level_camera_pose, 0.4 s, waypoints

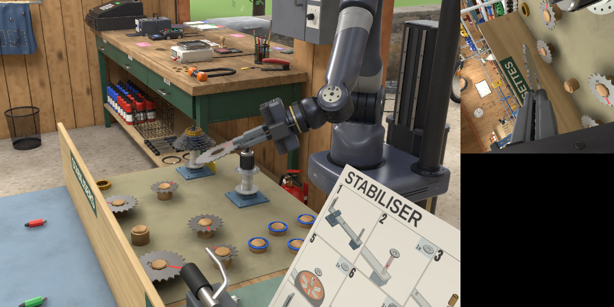R 17 397 1051, -91 41 3, 41 91 -9, 2. Base. Camera 1457, 0 37 93, 100 1 0
R504599513409541503541591491002 B500500500

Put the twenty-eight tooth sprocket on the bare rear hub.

R520604531403503523502600498000
